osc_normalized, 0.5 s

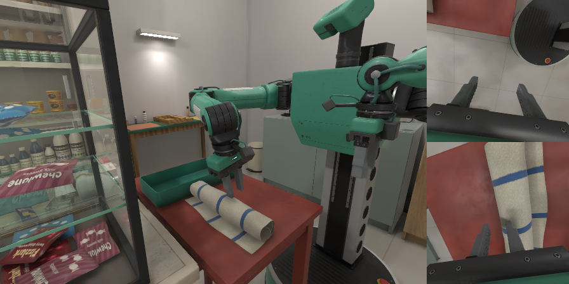R 572 -28 69, -21 0 -98, 98 4 -21, 28. L 367 198 151, 1 -1 -100, -100 -5 -1, 70. Camera 909 358 347, -55 -79 -26, -81 58 -3

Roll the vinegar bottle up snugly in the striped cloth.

[0.233, 0.011, -0.032, 0.000, 0.000, 0.000, 0.48, 0.003, 0.001, -0.001, 0.000, 0.000, 0.000, -0.27]
